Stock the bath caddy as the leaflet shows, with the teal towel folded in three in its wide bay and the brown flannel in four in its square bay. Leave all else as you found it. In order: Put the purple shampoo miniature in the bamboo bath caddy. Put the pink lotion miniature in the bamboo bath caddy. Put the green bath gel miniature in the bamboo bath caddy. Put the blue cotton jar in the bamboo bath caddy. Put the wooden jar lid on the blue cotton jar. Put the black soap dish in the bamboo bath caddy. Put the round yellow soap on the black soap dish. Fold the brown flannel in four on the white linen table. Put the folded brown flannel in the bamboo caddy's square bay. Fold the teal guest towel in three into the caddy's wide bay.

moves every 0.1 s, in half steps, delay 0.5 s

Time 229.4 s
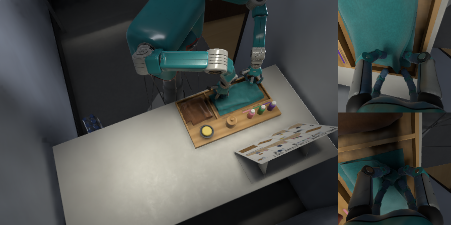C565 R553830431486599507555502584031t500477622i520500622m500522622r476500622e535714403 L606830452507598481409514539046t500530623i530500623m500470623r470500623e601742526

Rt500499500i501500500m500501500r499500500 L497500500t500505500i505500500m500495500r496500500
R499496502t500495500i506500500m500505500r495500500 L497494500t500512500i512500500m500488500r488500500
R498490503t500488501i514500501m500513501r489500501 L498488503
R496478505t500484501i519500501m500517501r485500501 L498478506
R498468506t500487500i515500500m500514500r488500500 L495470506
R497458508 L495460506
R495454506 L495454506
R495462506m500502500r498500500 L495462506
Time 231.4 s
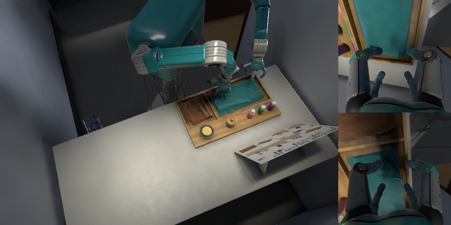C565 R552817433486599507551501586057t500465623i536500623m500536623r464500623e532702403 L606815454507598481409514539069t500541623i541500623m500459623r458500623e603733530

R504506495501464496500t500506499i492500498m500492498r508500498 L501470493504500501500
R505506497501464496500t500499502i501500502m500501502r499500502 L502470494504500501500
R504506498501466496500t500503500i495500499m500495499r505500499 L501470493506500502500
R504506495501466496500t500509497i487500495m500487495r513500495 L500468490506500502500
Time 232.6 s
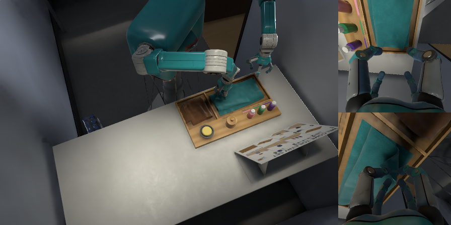C565 R555820430490599503478495598028t500479622i520500622m500520623r480500622e533707397 L608796449504600491409507540069t500541623i541500623m500459623r458500623e602723523

R502506497502466497500 L501470493504500501500
R504506495502466497500 L501470493504500501500
R504506495501468496500 L501472493503500502500
R502506497501476496500 L501478496503498502500
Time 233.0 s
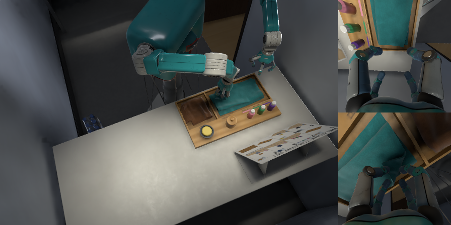C565 R556821429492600502453494588032t500477623i522500623m500523623r478500623e532709395 L608789447502600495409504540069t500541623i541500623m500459623r458500623e601719521

R500504500501484498500 L500486497
R500502500500492500500 L498494499
hold
hold
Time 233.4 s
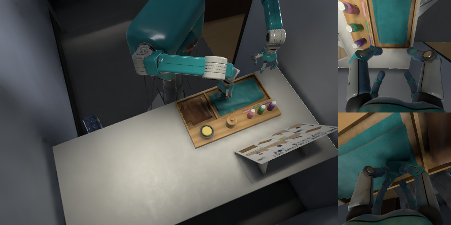C565 R558822428494600503432494573032t500477623i522500623m500523623r478500623e532711393 L609782445501600498409502540069t500541623i541500623m500459623r458500623e600716518

hold
R497512500
R499522502
R500526500
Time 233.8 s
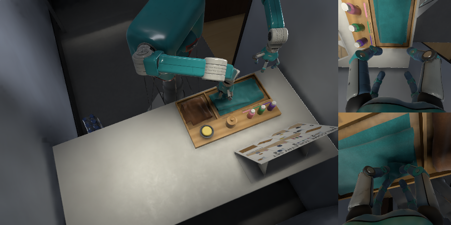C565 R558822427495600503424495565032t500477623i522500623m500523623r478500623e532712392 L609779445500600500408500540069t500541623i541500623m500459623r458500623e600715516

R500522500
R499514502
hold
hold
hold
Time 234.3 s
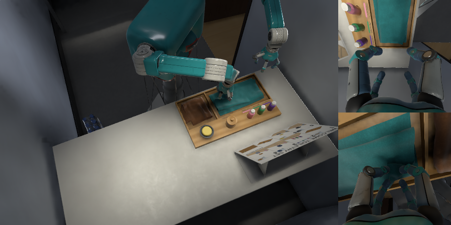C565 R558825427495600503424495565032t500477623i522500623m500523623r478500623e532714392 L609779445500600500408500540069t500541623i541500623m500459623r458500623e600715516

R499504502
R499508502
R500512500
R500512500
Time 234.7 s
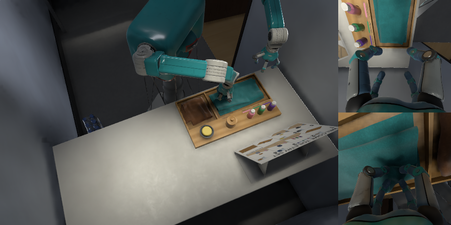C565 R558828427495600503424495565032t500477623i522500623m500523623r478500623e533716393 L609779445500600500408500540069t500541623i541500623m500459623r458500623e600715516

R499512502
R499512502
R497512500
R498512499
R500512500
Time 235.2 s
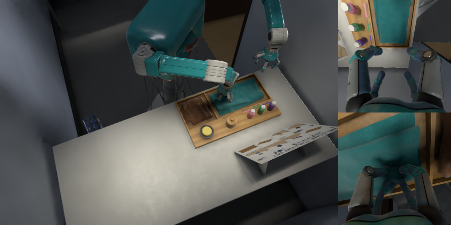C565 R559829427495600503424495565032t500477623i522500623m500523623r478500623e533717393 L609779445500600500408500540069t500541623i541500623m500459623r458500623e600715516

R499500502
hold
Rr499500500
hold
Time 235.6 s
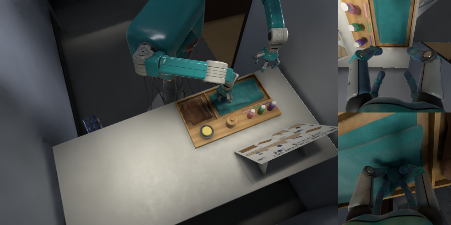C565 R559832427495600503424494565032t500477623i522500623m500523623r478500623e534720394 L609779445500600500408500540069t500541623i541500623m500459623r458500623e600715516

hold
hold
Rt500501500i499500500m500499500r501500500
Rt500505500i495500500m500495500r505500500
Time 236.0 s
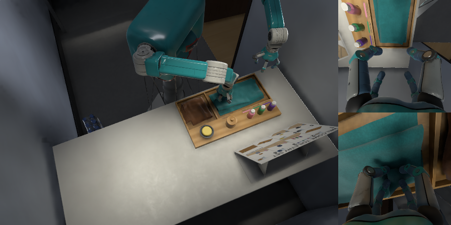C565 R559832427495600503424495565032t500477623i522500623m500523623r478500623e534720394 L609779445500600500408500540069t500541623i541500623m500459623r458500623e600715516

hold
R498502499t500505500i495500500m500495500r505500500
Rt500505500i495500500m500495500r505500500
Rt500505500i495500500m500495500r505500500
R499502502t500505500i495500500m500495500r505500500
Rt500505500i494500500m500494500r506500500
Rt500505500i494500500m500494500r506500500
Rt500505500i493500499m500494499r507500499
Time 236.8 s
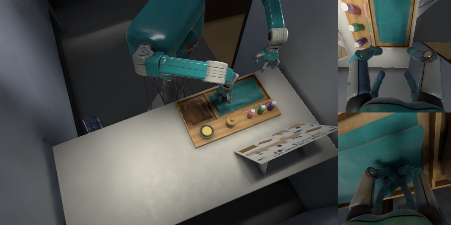C565 R559832427495600503424495565022t500483623i518500623m500518623r482500623e533720393 L609779445500600500408500540069t500541623i541500623m500459623r458500623e600715516

Rt500506500i492500499m500492499r508500499
Rt500507499i492500498r509500498
Rt500508499i492500500m500496498r505500498
Rt500503498i491500501
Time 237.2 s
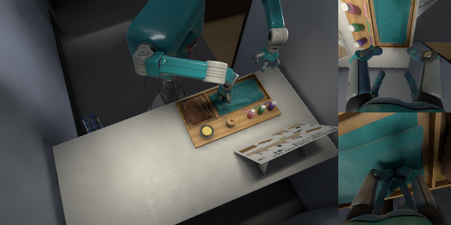C565 R559832427495600503424495565012t500488623i513500624m500513624r487500624e533720394 L609779445500600500408500540069t500541623i541500623m500459623r458500623e600715516

Ri490500500
Rt500509495i489500492m500487494r514500493
Rt500515492i482500485m500480489r522500488
Rt500520488i476500478m500475483r529500481
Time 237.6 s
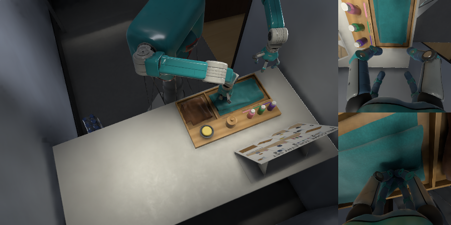C565 R559832427495600503424495565007t500491625i509500625m500512626r488500626e533720394 L609779445500600500408500540069t500541623i541500623m500459623r458500623e600715516

Ri475500480
Rm500478485
Ri475500481r522500484
hold
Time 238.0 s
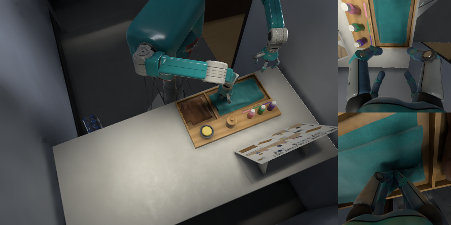C565 R559832427495600503424495565003t500493624i504500627m500509624r489500625e534720394 L609779445500600500408500540069t500541623i541500623m500459623r458500623e600715516

hold
R496496502
R495490503
R491482505
R489476507
R492480507
R493486505
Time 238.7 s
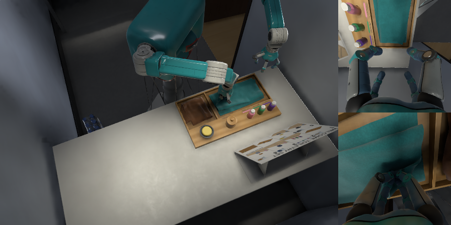C565 R559832427495600503424495565000t500494624i505500625m500506622r495500623e534720394 L609779445500600500408500540069t500541623i541500623m500459623r458500623e600715516

hold
hold
hold
Re497506488
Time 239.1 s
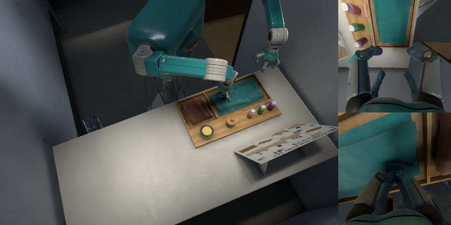C565 R557827428495600502424495565000t500494624i505500625m500506622r495500623e533716394 L609779445500600500408500540069t500541623i541500623m500459623r458500623e600715516

Rt500516490i478500484m500481488r519500487e491524463
R497502500t500509495i489500493m500491495r509500495e487536449
Rt500505497i494500496m500496498r504500498e484546446
R498502499e481552449 Le500500500
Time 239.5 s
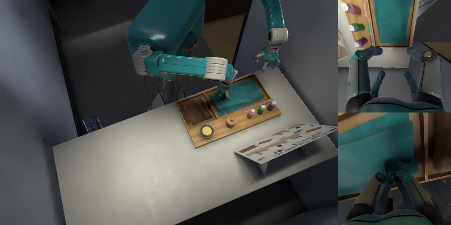C565 R557826429495600502424495565000t500494624i505500625m500506622r495500623e533714394 L609779445500600500408500540069t500541623i541500623m500459623r458500623e600715516

Rr505500497e479554453
Re478562460
Re476560463
R492502501498500496500e483538476
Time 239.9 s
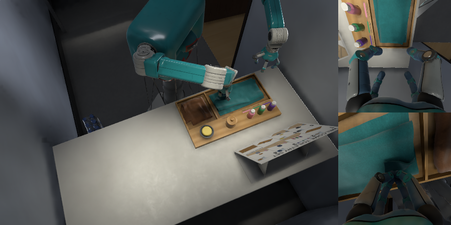C565 R557826429495600503424494565000t500494624i506500625m500507623r494500623e531719387 L609779445500600500408500540069t500541623i541500623m500459623r458500623e600715516

R486500504496500492500m500495497e493506489
R478498508493500487500e500488497
R474496510491500483500i493500495r505500497e505480504
R473500509491500483500t500505497i493500496e505488507
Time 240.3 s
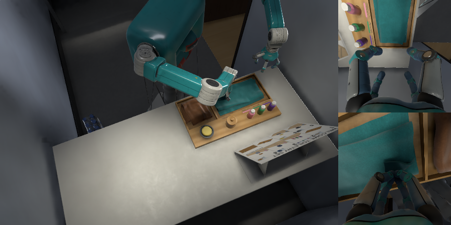C565 R557826429495600503424494565001t500493624i507500625m500507623r493500623e527731377 L609779445500600500408500540069t500541623i541500623m500459623r458500623e600715516

R474506510491500485500i494500496e505498509
R477512510493500487500m500496498e506508512
R480516509493502487500t500505497e506512512
R481518508493502487500e506512512
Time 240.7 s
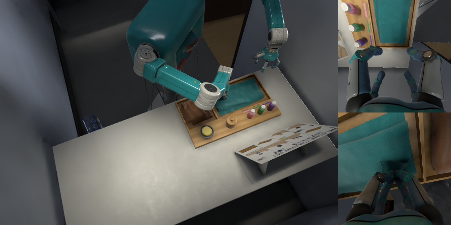C565 R553825430505600498424505565001t500493624i507500625m500507623r493500623e525734374 L609779445500600500408500540069t500541623i541500623m500459623r458500623e600715516

R482516506493500489500
R485512506495500491500
R491510505498500493500
R495506503
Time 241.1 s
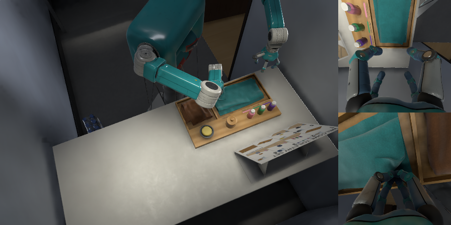C565 R549827431514599493425516565001t500493624i507500624m500507623r493500623e526734376 L609779445500600500408500540069t500541623i541500623m500459623r458500623e600715516

hold
hold
R497496500498500499500t500504497i494500497r504500498
R498488499t500499498i500500498m500501499r499500499
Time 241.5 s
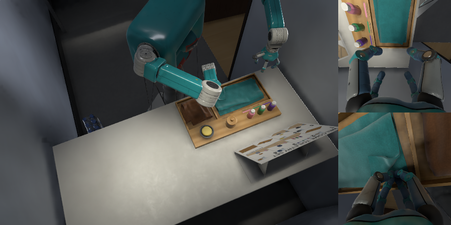C565 R546829432522597488427525564001t500493624i507500624m500507623r493500623e527737378 L609779445500600500408500540069t500541623i541500623m500459623r458500623e600715516

R500480500500500500500t500488500i512500500m500511501r489500501
R504478498502500504500t500481500i520500500m500518501r482500501
R514484496504502508500r483500500
R523492493504502511500r489500500
R529498492507500513500i505500500r495500500
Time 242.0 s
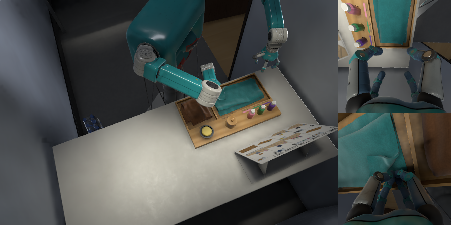C565 R546829432523597488428525564001t500493623i507500624m500507623r493500623e527738379 L609779445500600500408500540069t500541623i541500623m500459623r458500623e600715516

R530500491509500515500t500499500i501500500
R532502489509500515500t500501500
R532502489507500513500e500498500
R529504490507502513500i499500499r501500500e500500500
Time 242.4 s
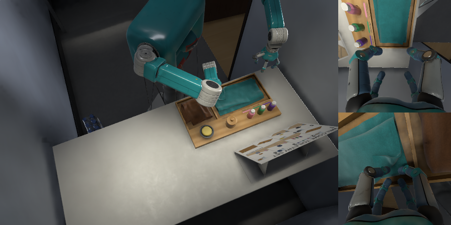C565 R547825432520597489427522565032t500476623i522500624m500521623r479500623e527734377 L609779445500600500408500540069t500541623i541500623m500459623r458500623e600715516

R523506493506502512500m500499499e502506504
R517514495504500508500t500501500i499500499
R507520498i499500500m500499500
R500518500
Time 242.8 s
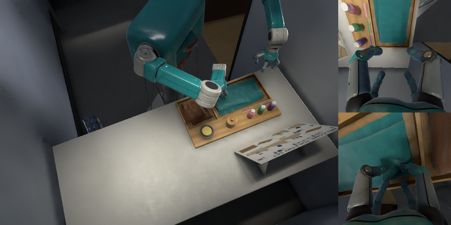C565 R554825430509599495426511566039t500473623i526500624m500526624r474500623e526733375 L609779445500600500408500540069t500541623i541500623m500459623r458500623e600715516

R500512500500500500500
R500508500
hold
hold
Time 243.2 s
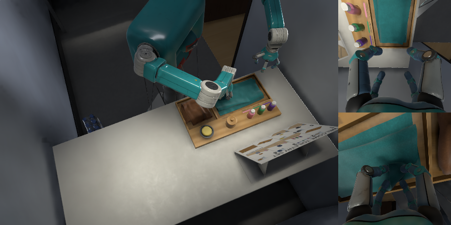C565 R559827428500600499426501567037t500475623i525500623m500525623r475500623e526735376 L609779445500600500408500540069t500541623i541500623m500459623r458500623e600715516

hold
R497504500
R497508500
R499512502
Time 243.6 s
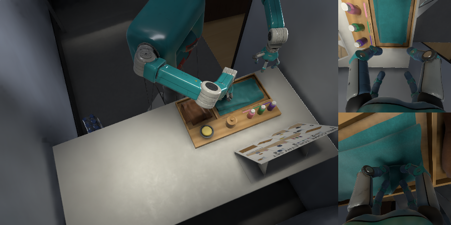C565 R560829428500600499425500567036t500475623i525500623m500525623r475500623e526737377 L609779445500600500408500540069t500541623i541500623m500459623r458500623e600715516

R499512502
R499512502
R499512502
R499514502
R497514500
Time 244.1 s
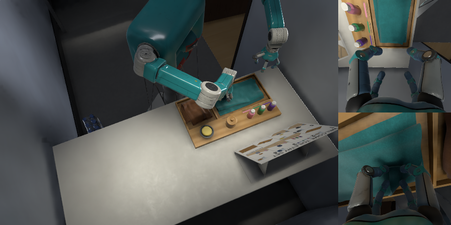C565 R559830428500600499425500567036t500475623i525500623m500525623r475500623e526738377 L609779445500600500408500540069t500541623i541500623m500459623r458500623e600715516

R497514500
R499498502
Rm500501500
hold
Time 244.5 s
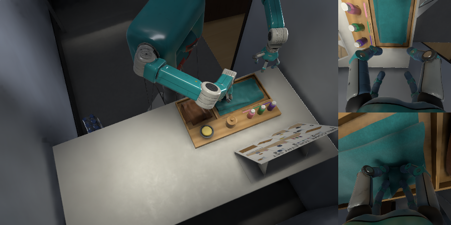C565 R560832428500600499425500567036t500475623i525500623m500524623r475500623e526739378 L609779445500600500408500540069t500541623i541500623m500459623r458500623e600715516

hold
hold
hold
R497504500t500504500i495500500m500496500r505500500
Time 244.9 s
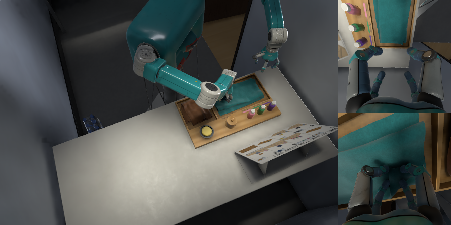C565 R560832428500600499425500567036t500475623i525500623m500524623r475500623e526739378 L609779445500600500408500540069t500541623i541500623m500459623r458500623e600715516

hold
Rt500505500i495500500m500496500r505500500
R500504500t500505500i495500500m500495500r506500500
Rt500504500i494500500r506500500
Rt500505500i494500500m500495500r506500500
Rt500505500i493500499m500494500r506500499
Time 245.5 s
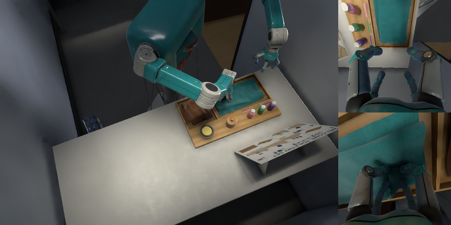C565 R559832428500600499425500567033t500477623i523500623m500523623r477500623e526739378 L609779445500600500408500540069t500541623i541500623m500459623r458500623e600715516

R500506500t500505500i493500499r507500499
Rt500505500i492500499m500493499r506500499
R499504502t500505500m500492499r506500500
Rt500506500i493500500m500497499r506500500
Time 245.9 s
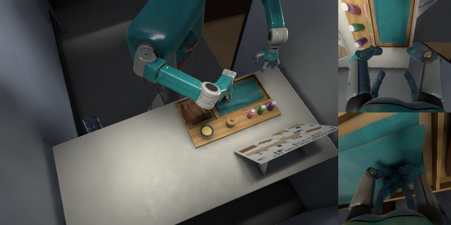C565 R559833428500600500425500567024t500483623i519500624m500520624r483500624e526739378 L609779445500600500408500540069t500541623i541500623m500459623r458500623e600715516

Rt500506499i493500499r507500499
Rt500507499i496500499r508500499
Rt500503499i497500498r510500501
Rt500503498r510500500
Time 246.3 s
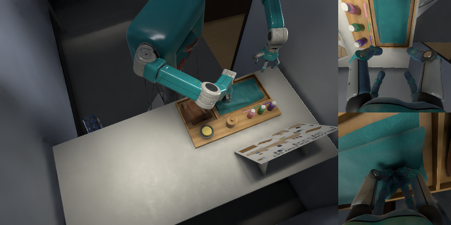C565 R559833428500600500425500567017t500488624i514500624m500518625r488500624e526740378 L609779445500600500408500540069t500541623i541500623m500459623r458500623e600715516

Rt500508496i490500495m500492496r512500495
R498504499t500514493i480500490m500482492r518500486
Rt500519489i472500483m500474485r526500477
Rt500518488i470500480m500472483r526500476
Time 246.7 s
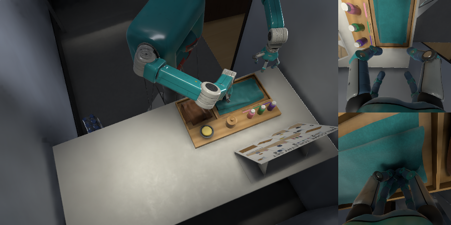C565 R559832428500600499425500567015t500490625i513500625m500518625r491500626e526739378 L609779445500600500408500540069t500541623i541500623m500459623r458500623e600715516

R500506500i471500481m500474484r525500479
hold
hold
hold
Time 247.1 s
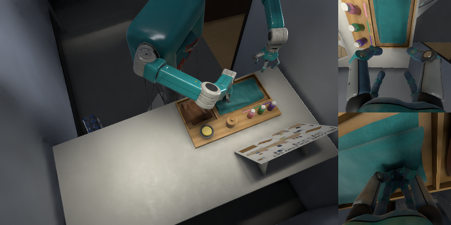C565 R559832428500600500425500567009t500494623i513500625m500517624r496500626e526739378 L609779445500600500408500540069t500541623i541500623m500459623r458500623e600715516

R499498502
R495492503
R493484505
R492478507
R492480507
R493486505
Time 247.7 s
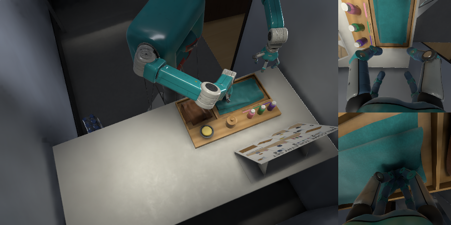C565 R559832428500600499426500567008t500494623i512500624m500515623r495500624e526739378 L609779445500600500408500540069t500541623i541500623m500459623r458500623e600715516

hold
hold
hold
R493500502497500495500
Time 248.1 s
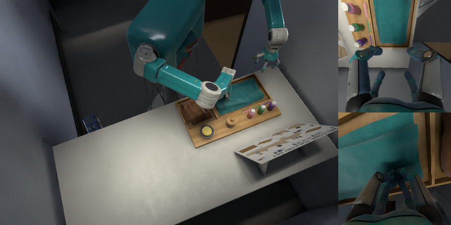C565 R558828429500600499425501567008t500494623i512500624m500515623r495500624e526737377 L609779445500600500408500540069t500541623i541500623m500459623r458500623e600715516

R486498504492502488500
R482496506487502482500
R477496507482502478500
R474498507480502477500
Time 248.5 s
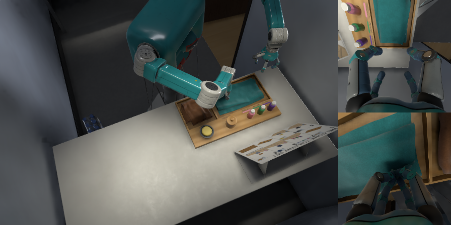C565 R558827429500600499426501567008t500494623i512500624m500515623r495500624e526736376 L609779445500600500408500540069t500541623i541500623m500459623r458500623e600715516

R475500509480502474500
R475504509481504472500e515504535
R477510507483506474500
R478514505483508474500
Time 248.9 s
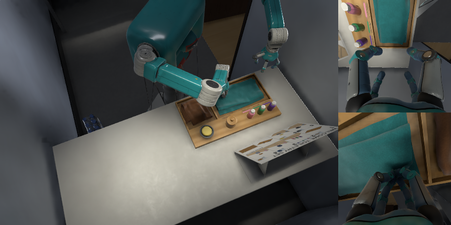C565 R554826430513599490427516567007t500494623i512500624m500515623r495500624e528733379 L609779445500600500408500540069t500541623i541500623m500459623r458500623e600715516

R478516505483508474500
R483512505486506479500
R489508504491504485500
hold
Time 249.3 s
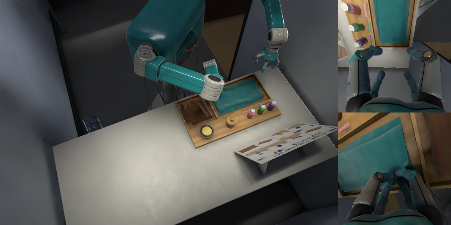C565 R550826431529593477434537565007t500494623i512500624m500515623r495500624e530733384 L609779445500600500408500540069t500541623i541500623m500459623r458500623e600715516

R497504500498500499500
hold
hold
Rt500517489i472500482m500476486r526500480
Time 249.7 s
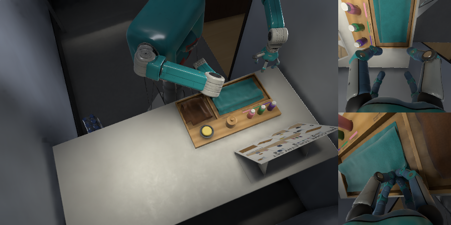C565 R547828432544583465446556563007t500494623i512500624m500514622r495500624e532741393 L609779445500600500408500540069t500541623i541500623m500459623r458500623e600715516

Rt500509493i481500488m500484491r516500487
Rt500493499i498500496m500498498r496500496
Rt500484500i511500499m500509500r482500498
Rt500481501i513500499m500511501r480500499
Rt500484501i513500500m500511501r481500500
Rt500494501i507500501m500505501r492500501
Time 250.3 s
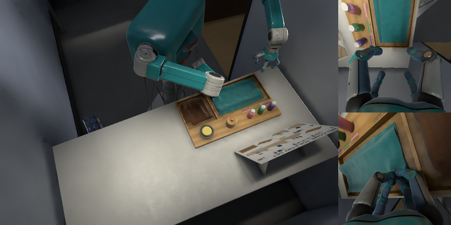C565 R547829432545582464446556562007t500494623i512500624m500514622r495500625e532741393 L609779445500600500408500540069t500541623i541500623m500459623r458500623e600715516

Ri502500501r498500501
Rt500502500
Rm500499500
hold
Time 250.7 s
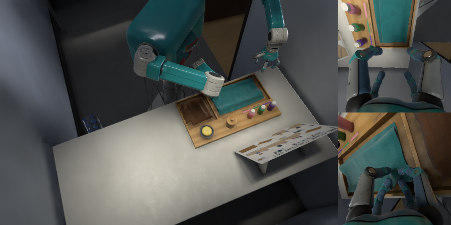C565 R547829432545582464446556562031t500478623i521500622m500522623r480500622e532741393 L609779445500600500408500540069t500541623i541500623m500459623r458500623e600715516

hold
R495496503t500498500i502500500m500502500r498500500
R488492506
R483488509
R478482511e505486509
R477478510502500504500
R478474508504498508500
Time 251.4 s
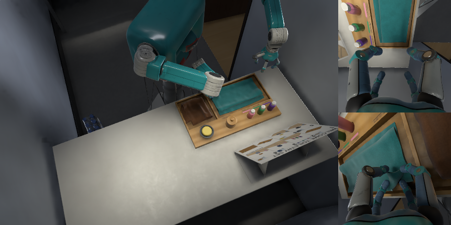C565 R547829432545582464446556562036t500475623i525500623m500525623r475500623e532741393 L609779445500600500408500540069t500541623i541500623m500459623r458500623e600715516

R483466502509496515500
R488458496515494522500
R492456491519492528500
R492456491519492528500
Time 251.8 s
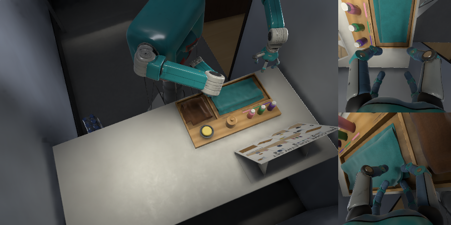C565 R543825433544582465446556563040t500473623i527500623m500527623r473500623e533739394 L609779445500600500408500540069t500541623i541500623m500459623r458500623e600715516

R494466495514494521500
R497478498509496515500e489470476
R497490500
R498498499502500501500
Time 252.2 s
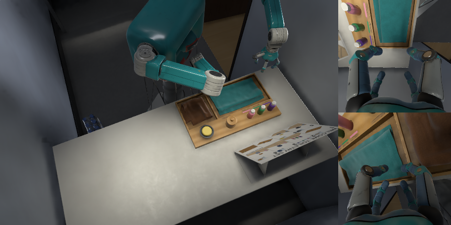C565 R540818434536589471439545564040t500473623i527500623m500527623r473500623e532733388 L609779445500600499408500540069t500541623i541500623m500459623r458500623e600715516

hold
hold
R499494489500498503500t500496500i504500500m500504500r496500500
R497482472502496504500t500490500i510500500m500510500r490500500
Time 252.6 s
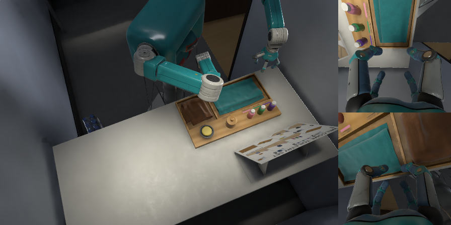C565 R538810432521596483429527565040t500473623i527500623m500527623r473500623e528724378 L609779445500600500408500540069t500541623i541500623m500459623r458500623e600714516

R495470448503494505500
R496460428505492509500
R497454421507490511500
R496452418507488511500e419440431
